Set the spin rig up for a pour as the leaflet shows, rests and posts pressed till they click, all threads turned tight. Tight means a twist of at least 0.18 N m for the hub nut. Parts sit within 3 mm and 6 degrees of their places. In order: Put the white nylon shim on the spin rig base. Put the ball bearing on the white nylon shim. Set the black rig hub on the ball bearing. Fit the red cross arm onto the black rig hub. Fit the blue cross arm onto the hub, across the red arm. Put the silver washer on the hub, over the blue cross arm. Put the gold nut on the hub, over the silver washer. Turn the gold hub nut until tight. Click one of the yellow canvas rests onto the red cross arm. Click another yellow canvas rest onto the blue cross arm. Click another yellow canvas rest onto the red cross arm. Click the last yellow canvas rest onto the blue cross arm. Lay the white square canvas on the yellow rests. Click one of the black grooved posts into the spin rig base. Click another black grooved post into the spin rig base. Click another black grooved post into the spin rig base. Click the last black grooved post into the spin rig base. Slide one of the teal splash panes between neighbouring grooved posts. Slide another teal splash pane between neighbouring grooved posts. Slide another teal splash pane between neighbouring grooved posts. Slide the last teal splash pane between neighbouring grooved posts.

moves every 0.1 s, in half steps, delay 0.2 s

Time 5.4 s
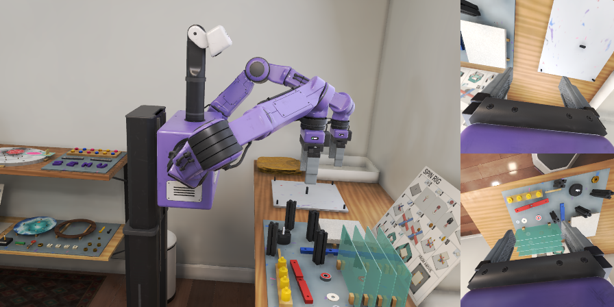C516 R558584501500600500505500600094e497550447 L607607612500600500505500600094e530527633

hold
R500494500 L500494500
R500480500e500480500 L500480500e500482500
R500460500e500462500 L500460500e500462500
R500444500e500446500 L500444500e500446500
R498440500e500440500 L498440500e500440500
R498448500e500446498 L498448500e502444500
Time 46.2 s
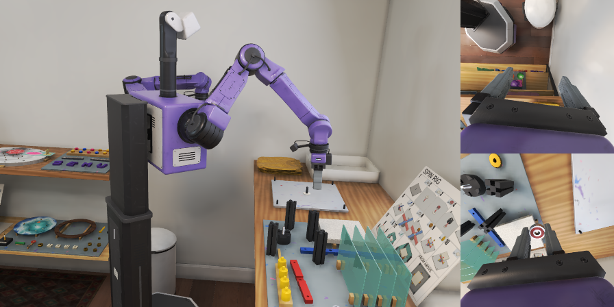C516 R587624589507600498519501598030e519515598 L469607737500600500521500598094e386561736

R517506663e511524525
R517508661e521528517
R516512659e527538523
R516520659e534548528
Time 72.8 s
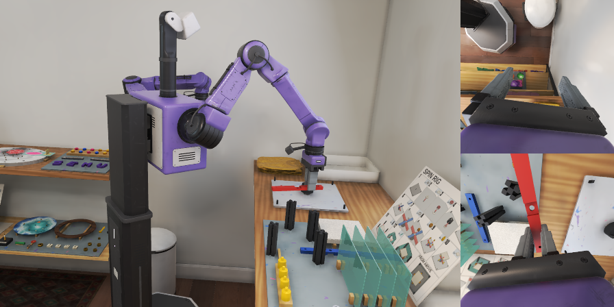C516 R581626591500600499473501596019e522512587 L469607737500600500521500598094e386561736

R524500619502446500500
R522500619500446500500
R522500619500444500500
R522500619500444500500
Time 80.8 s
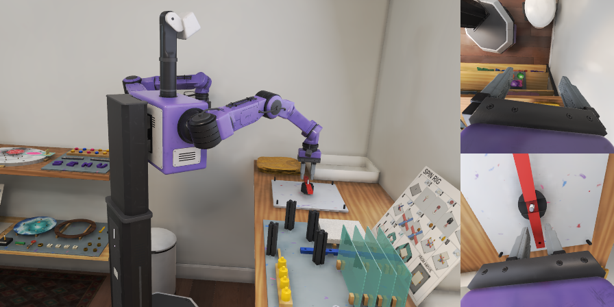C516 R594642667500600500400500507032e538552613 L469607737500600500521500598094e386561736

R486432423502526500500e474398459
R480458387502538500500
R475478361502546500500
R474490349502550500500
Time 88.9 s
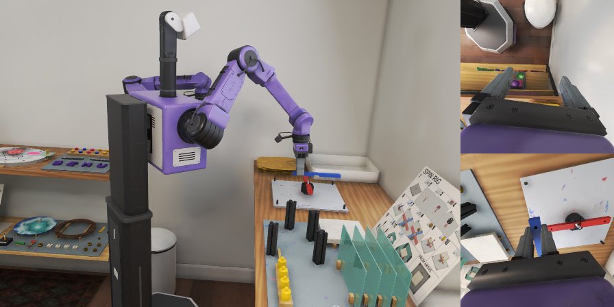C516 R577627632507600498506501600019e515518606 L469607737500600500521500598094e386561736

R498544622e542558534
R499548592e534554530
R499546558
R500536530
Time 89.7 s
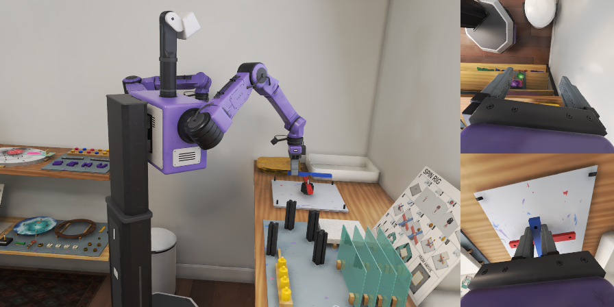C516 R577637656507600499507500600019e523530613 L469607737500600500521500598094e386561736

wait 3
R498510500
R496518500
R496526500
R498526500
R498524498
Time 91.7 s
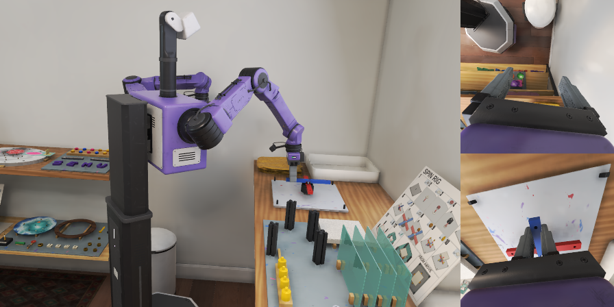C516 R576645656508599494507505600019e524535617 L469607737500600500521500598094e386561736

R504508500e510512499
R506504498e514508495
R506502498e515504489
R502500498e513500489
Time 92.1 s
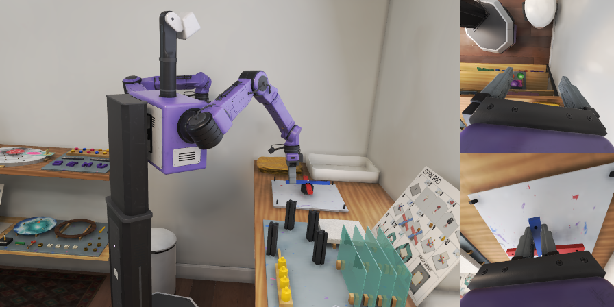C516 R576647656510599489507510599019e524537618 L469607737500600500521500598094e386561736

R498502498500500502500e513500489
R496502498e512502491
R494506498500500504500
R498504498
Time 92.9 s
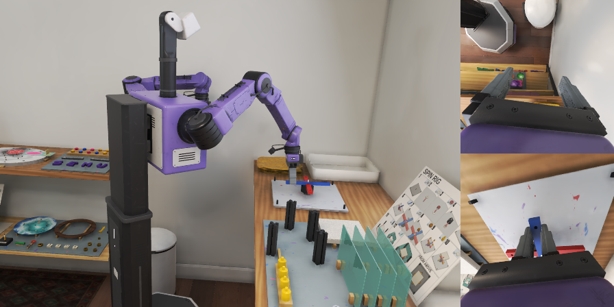C516 R576647656509599489506510599019e528538615 L469607737500600500521500598094e386561736

R500502506
R498504506504502504500
R498504506508500502500
R500506504514500501500
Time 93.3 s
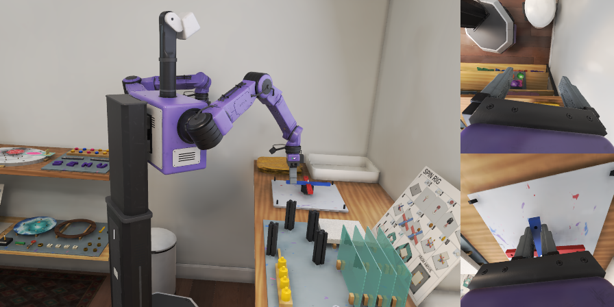C516 R577647656507599489507510599019e528539615 L469607737500600500521500598094e386561736

R500504500516500499500
R500506498516498499500
L498500500
R500504498
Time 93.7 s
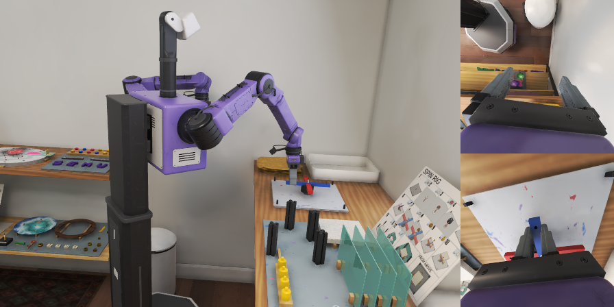C516 R576648656507600496507503600019e530537613 L469607737500600500521500598094e386561736

R498502498504500500500
R500502496 L502500500
L502500500
R500502498
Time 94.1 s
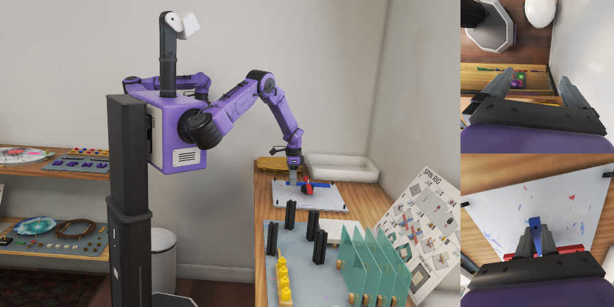C516 R576648656507600500506500600019e530536612 L469607737500600500521500598094e385562736

hold
hold
R500502500500502502513
hold
hold
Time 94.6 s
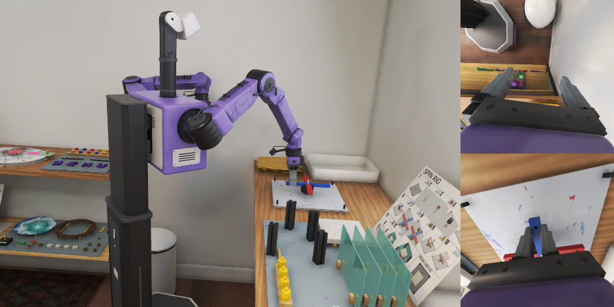C516 R576649656508600500506500600019e530536612 L469607737500600500521500598094e386561736

R500498500500500500500
R500490498
R500474498
R499450486
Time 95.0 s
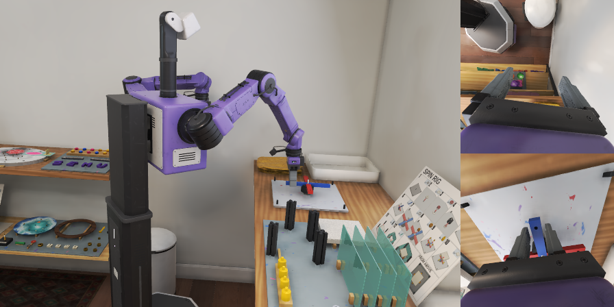C516 R576649656507600500507500600032e531536611 L469607737500600500521500598094e386561736

R500424466
R499410434
R499412400500500502500
R497426372
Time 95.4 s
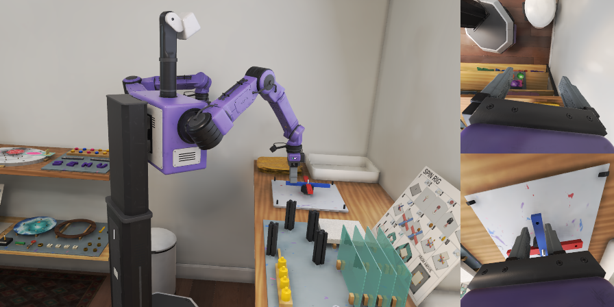C516 R576643654507600500507500600032e529532609 L469607737500600500521500598094e386561736

R496444354
R496460346
R496470342
R494478340498500504500
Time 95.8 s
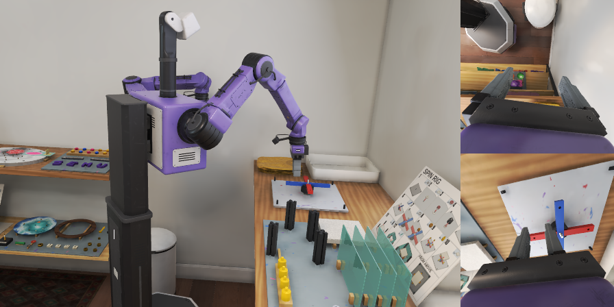C516 R577631638507600500507499600032e526520597 L469607737500600500521500598094e386561736

R493484338e488466392
R493490338
R495494336
R495496336
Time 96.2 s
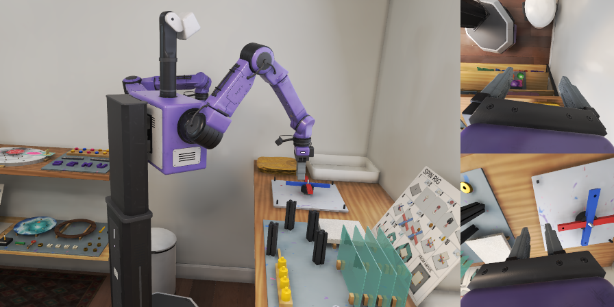C516 R576626612506600500507499600032e524511577 L469607737500600500521500598094e386561736

R495498336498498502500
R493500336
R493502336498498504500
R495502336e476502423
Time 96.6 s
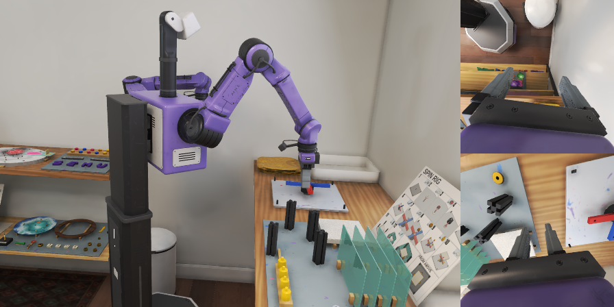C516 R576626587505600500506499600032e521509561 L469607737500600500521500598094e386561736

R495502336e477502443
R495500336e482500469
R495500336498500502500e489500481
R495500336e499504484
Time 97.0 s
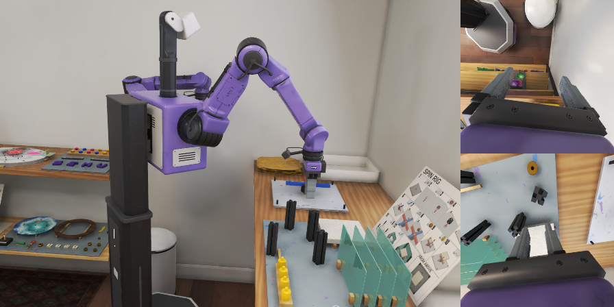C516 R576626563503600501506499600032e517510551 L469607737500600500521500598094e386561736

R497500334e505510478
R497500334498500502500e511514471
R497502334e514522465
R495504334e522526467
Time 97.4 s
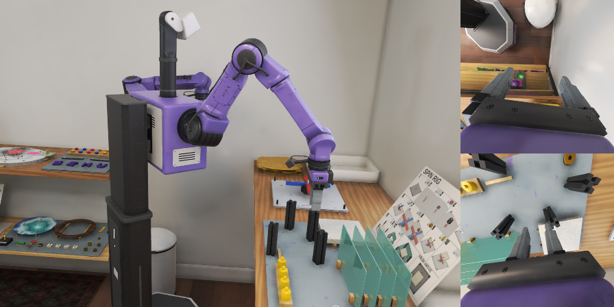C516 R576626542503600501505499600032e517510548 L469607737500600500521500598094e386561736

R495508336498500502500e532534470
R495512336e543540472
R495516336e551550471
R495522338e556560467
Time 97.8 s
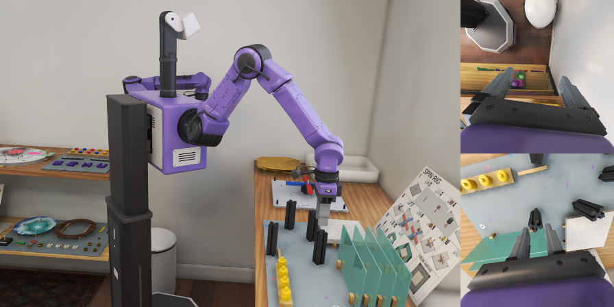C516 R576627514502600501506499600032e521515542 L469607737500600500521500598094e386561736

R495528338498500502500e560572463
R496538342e562586457
R498552348e559602447
R497566364e543606440
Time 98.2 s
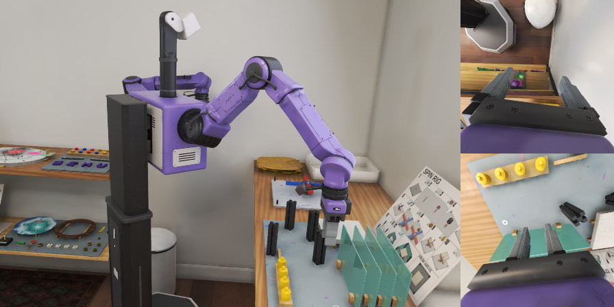C516 R576629493501600501506499600032e527522538 L469607737500600500521500598094e386561736

R498580390
R496580422
R497568452
R499548476
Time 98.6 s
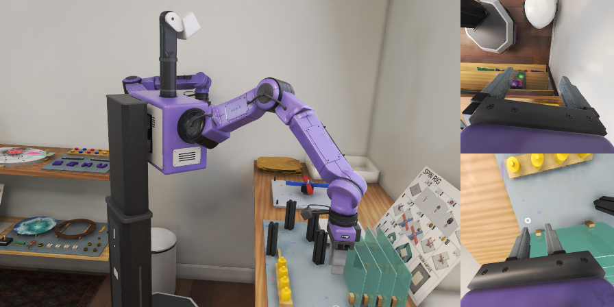C516 R576640470500600501505499600032e535541527 L469607737500600500521500598094e386561736

hold
hold
R500504500
hold
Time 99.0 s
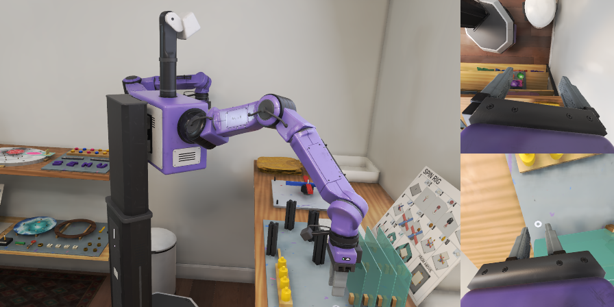C516 R576647466500600500505500600032e536546524 L469607737500600500521500598094e386561736

hold
hold
hold
hold
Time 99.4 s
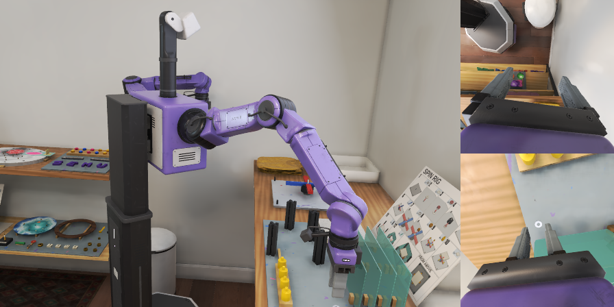C516 R575647466500600500506500600032e536546524 L469607737500600500521500598094e386561736

hold
R502500500
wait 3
R502512502500500500493
R504526502
R504546502
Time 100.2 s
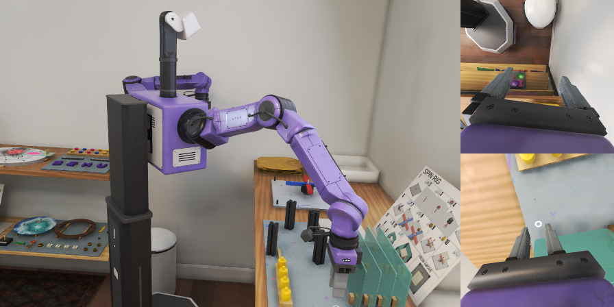C516 R576647466500600500506500600032e536546524 L469607737500600500521500598094e386561736

R504558502
R502558500
R500548500
R500536500500498500500
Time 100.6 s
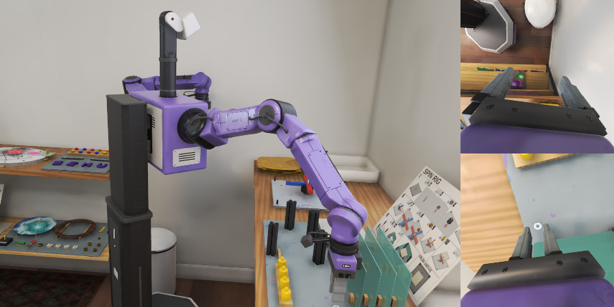C516 R576654466500600500506500600025e537551522 L469607737500600500521500598094e386561736

R500526500
hold
R502508500500500500500
hold
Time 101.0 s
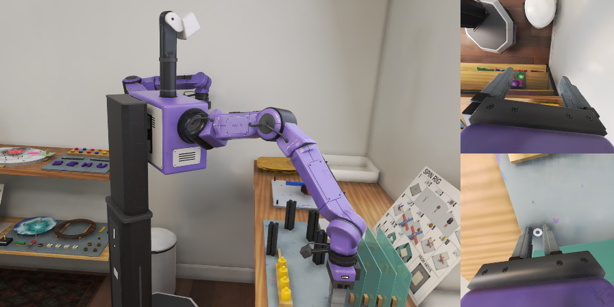C516 R576660466500600500505500600025e537555520 L469607737500600500521500598094e386561736

R500504500
hold
R500504500
hold
hold
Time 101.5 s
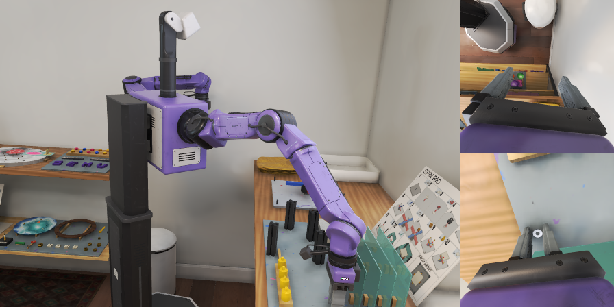C516 R576660466500600500505500600025e537555520 L469607737500600500521500598094e386561736

hold
R500502500
hold
hold
R500502500500500500475
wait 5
R500486500
R500466500
R502428500
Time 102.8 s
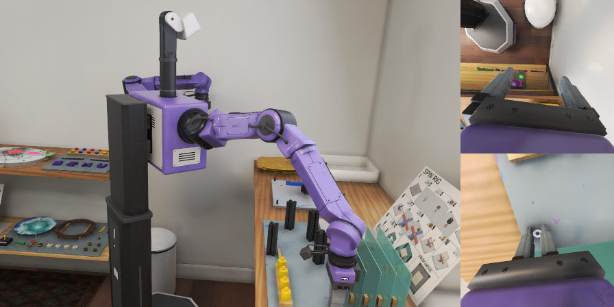C516 R576660466500600500505500600018e537555520 L469607737500600500521500598094e386561736

R500394504
R501370520
R502364542
R506378576
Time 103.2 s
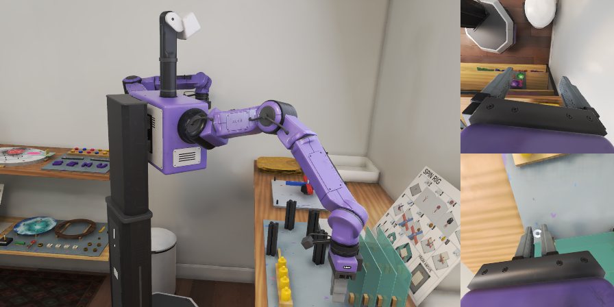C516 R577647467500600500505500600018e536546524 L469607737500600500521500598094e386561736

R510400606
R511426630
R512448646
R512468654
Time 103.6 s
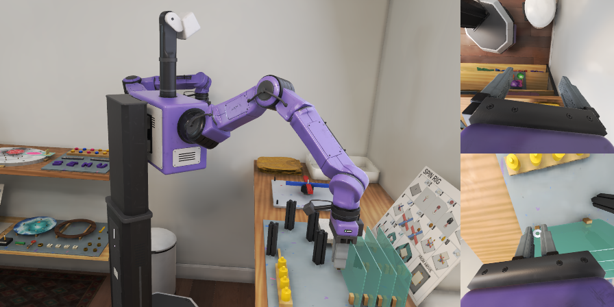C516 R578632477501600499505501600018e535534533 L469607737500600500521500598094e386561736

R514480657e496446606
R514490659
R515496661
R515500661
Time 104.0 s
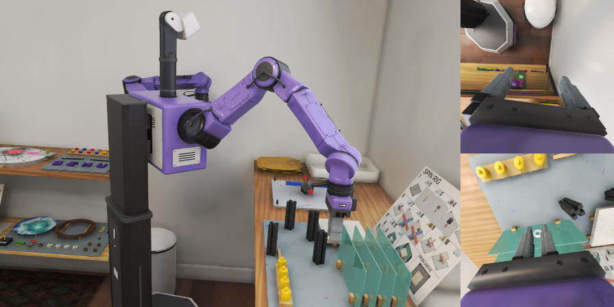C516 R580626502500600499505501600018e533521552 L469607737500600500521500598094e386561736

R513502662
R512502660
R512502660
R514502659
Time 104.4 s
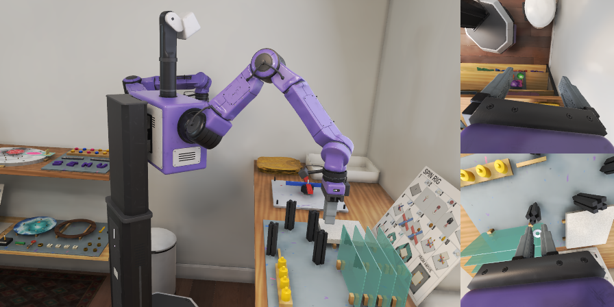C516 R581626526500600499505501600018e531516567 L469607737500600500521500598094e386561736

R515502661e481496595
R514502659
R514502659
R514500659502502500500
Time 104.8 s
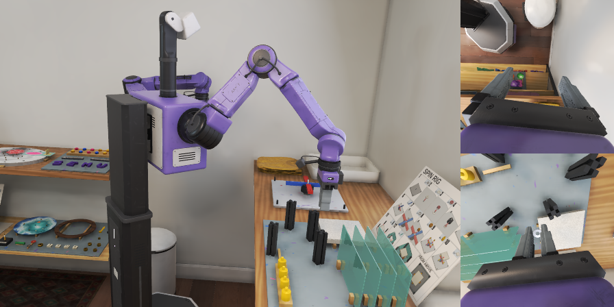C516 R583626547500600499505501600018e529515577 L469607737500600500521500598094e386561736

R512500660
R512500660
R512500660
R514500659e478524575
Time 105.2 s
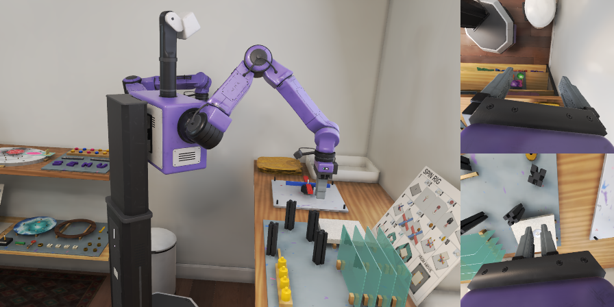C516 R585626574500600499506501600018e524516593 L469607737500600500521500598094e386561736

R514502659e480528569
R514502659e487526553
R514502659e496522534
R514500659e505520524
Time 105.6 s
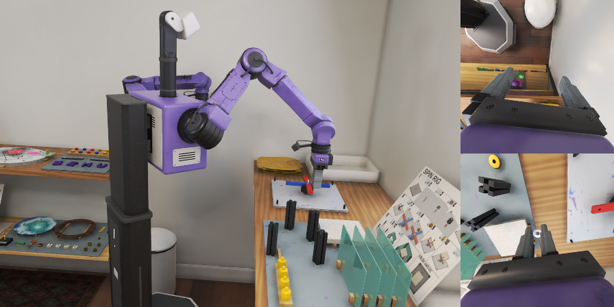C516 R587626598500600499506501600018e521520604 L469607737500600500521500598094e386561736

R514502657e513524519
R514504657e521530519
R516508657e525540523
R514516657e533552526
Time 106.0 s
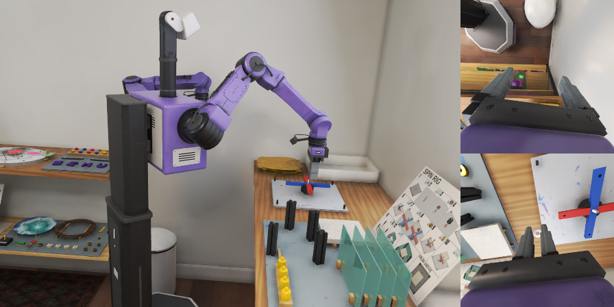C516 R589626619500600499506501600018e521522607 L469607737500600500521500598094e386561736

R514526651e536564532
R513538635
R512548612
R508550576
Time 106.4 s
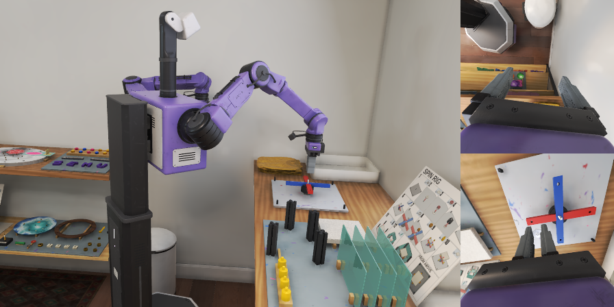C516 R590629642500600499506501600018e525529611 L469607737500600500521500598094e386561736

R504546544e521546515
R501530520e514524505
hold
R500506502
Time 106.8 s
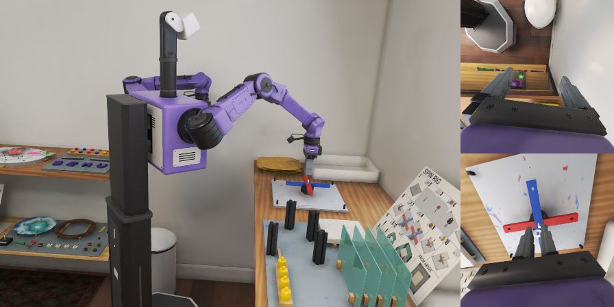C516 R591637655500600500506500600018e529540616 L469607737500600500521500598094e386561736

hold
hold
hold
hold
hold
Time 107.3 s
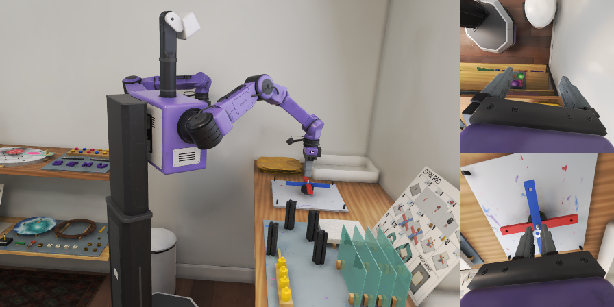C516 R591637655500600500506500600018e530541616 L469607737500600500521500598094e386561736

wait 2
R502512500
R502522498500502500500
R502530498
R502528498
R500524500
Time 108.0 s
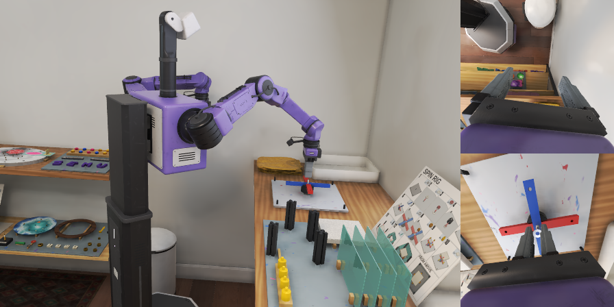C516 R592640655500600500507500600018e531542616 L469607737500600500521500598094e386561736

R500518500
R500512500
hold
hold
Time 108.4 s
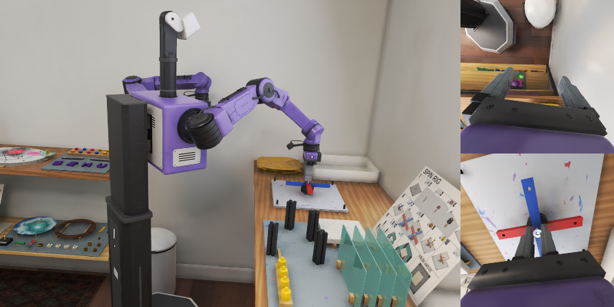C516 R592643655500600500507500600018e531544616 L469607737500600500521500598094e386561736

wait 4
R498500498
hold
hold
hold
R500506500
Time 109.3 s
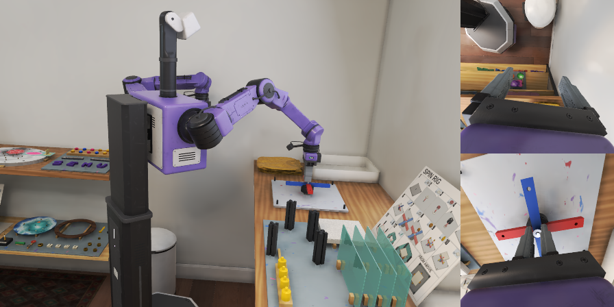C516 R592643655500600500507500600018e531544616 L469607737500600500521500598094e386561736

R500512500
R500518500
R500516500
R500512500
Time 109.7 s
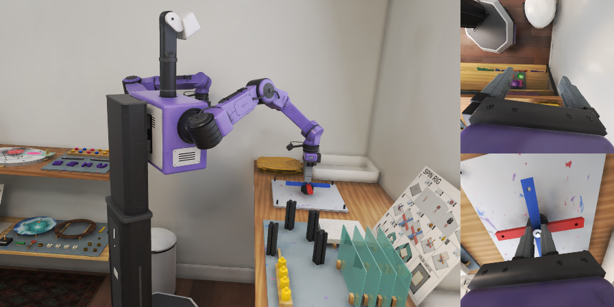C516 R592644655500600500507500600018e531545616 L469607737500600500521500598094e386561736

hold
R500502500
hold
hold
